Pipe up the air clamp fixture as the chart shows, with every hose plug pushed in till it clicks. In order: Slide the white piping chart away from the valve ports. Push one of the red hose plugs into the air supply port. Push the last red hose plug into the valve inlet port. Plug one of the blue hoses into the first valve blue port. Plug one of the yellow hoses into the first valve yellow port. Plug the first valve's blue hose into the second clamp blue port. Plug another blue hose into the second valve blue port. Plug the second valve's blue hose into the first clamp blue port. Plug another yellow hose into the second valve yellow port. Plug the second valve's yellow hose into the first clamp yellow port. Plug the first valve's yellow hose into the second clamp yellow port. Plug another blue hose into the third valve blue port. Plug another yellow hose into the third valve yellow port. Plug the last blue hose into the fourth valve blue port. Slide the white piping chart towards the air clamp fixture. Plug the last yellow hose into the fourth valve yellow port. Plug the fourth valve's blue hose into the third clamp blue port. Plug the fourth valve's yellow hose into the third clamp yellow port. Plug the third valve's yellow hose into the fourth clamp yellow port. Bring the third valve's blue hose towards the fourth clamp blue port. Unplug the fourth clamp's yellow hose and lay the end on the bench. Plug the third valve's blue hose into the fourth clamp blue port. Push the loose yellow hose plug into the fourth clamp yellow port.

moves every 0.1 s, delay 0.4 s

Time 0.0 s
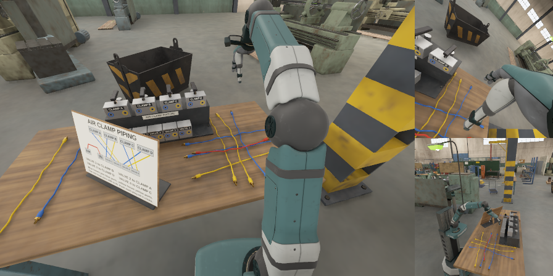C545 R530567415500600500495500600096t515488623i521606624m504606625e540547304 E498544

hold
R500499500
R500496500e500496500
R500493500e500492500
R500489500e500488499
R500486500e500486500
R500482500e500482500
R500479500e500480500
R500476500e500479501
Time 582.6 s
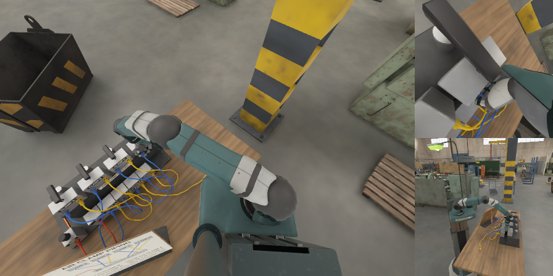C564 R409705325475581447562556555009t514533624i521558625m504557625e472595300 E503563

hold
R500499500502501503500t500501500
R500498500505503508500
R502498498507505512500
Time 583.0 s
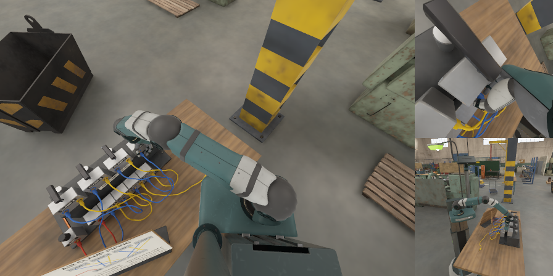C564 R409705325475581447562556555026t515526625i521567626m504567626e472595300 E503563

R504498496508506513500
R505499496506505511500
R503499497503502506500
R501500499
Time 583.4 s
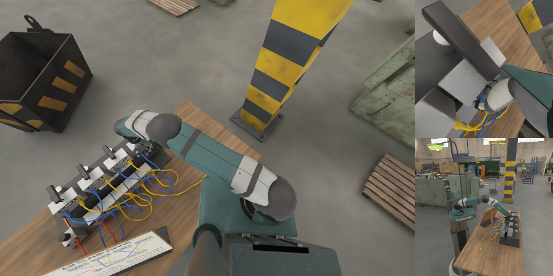C564 R409704325467581451559558556026t515526625i521567625m504567625e474588299 E503563

R500500500500500500500
hold
hold
R500501499
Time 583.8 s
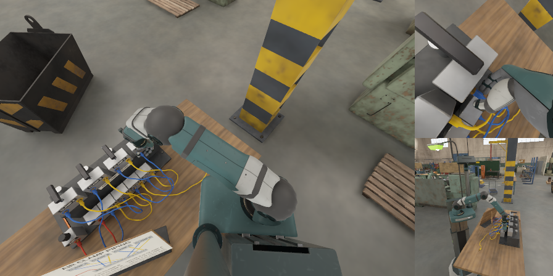C564 R409704324455579459554561557025t515527625i521567625m504567625e475582297 E503563

R500502499
hold
hold
hold
Rt500506500i500495500m500495500
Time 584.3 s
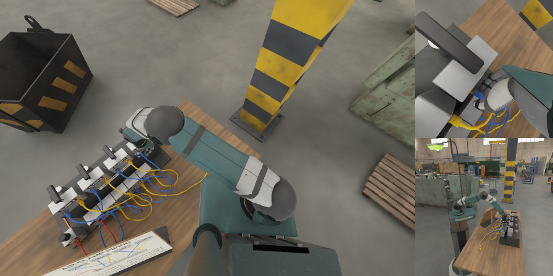C564 R409704324455579459555561557025t515527625i521567625m504567625e475582297 E503563

hold
Rt500506500i500494500m500495500
Rt500506500i500494500m500495500
Rt500505500i500494500m500495500
Rt500501500i500499500m500495500
Rt500500499i500500499m500495500
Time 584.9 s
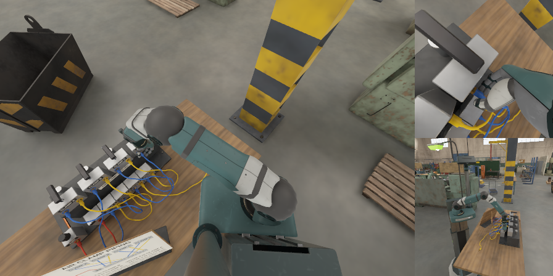C564 R409704324455579459555561557017t515531625i521563626m504563625e475582297 E503563

Rt500507498i500494498m500499499
Rt501517495i500488497m500496498
Rt502525491i499483494m500494496
R499499501t503527490i499482493m500492496
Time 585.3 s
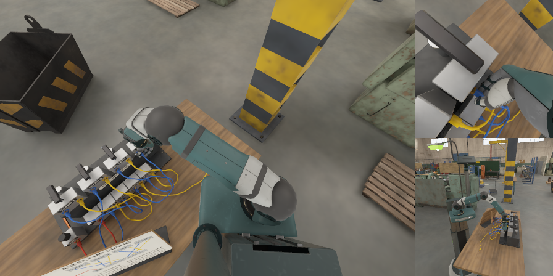C564 R409704324455579459555561557012t515533625i521561626m504558626e475582297 E503563

R498498502499500499500
R496498504499500498500
R494497505499500498500
R492496506499500498500
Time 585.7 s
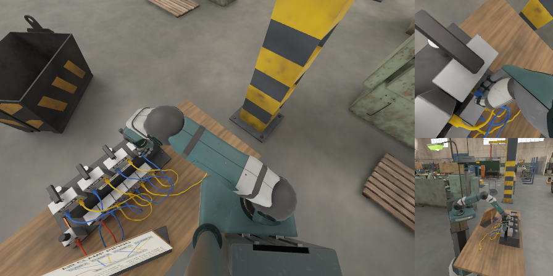C564 R409704324455579459555561557009t515535625i521559626m504558625e475583297 E503563

R491496507
R490497508
R490497508
R490497507
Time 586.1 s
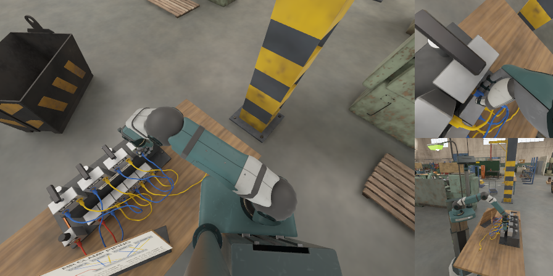C564 R408704325458580457557560556008t514536625i522559626m503558625e474585298 E503563

R490497506
R490497506
hold
hold
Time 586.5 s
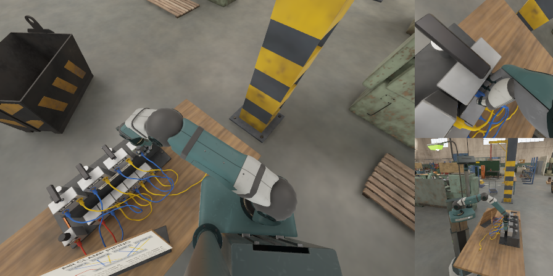C564 R407704326459580457558560556008t510536624i523560626m503559626e473587299 E503563

hold
hold
R496498503
R498499501500499501500
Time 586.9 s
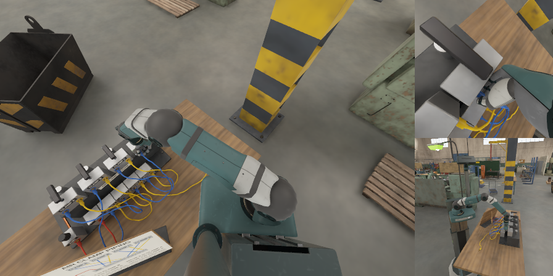C564 R406704326459580457558560556008t511537624i523560626m503559626e473587299 E503563

R500500500500499500500
R501501498
R502501498500500500500
hold
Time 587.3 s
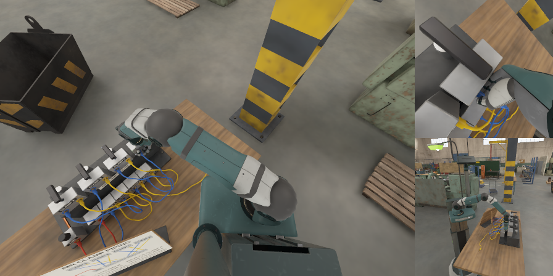C564 R407704326459580457558560556008t511536624i523560626m503559626e473587298 E503563

hold
hold
Rt505522492i497484494m501493497
R501500499t504509496i498493497m501500498
Rt503495499i499504499m500507500
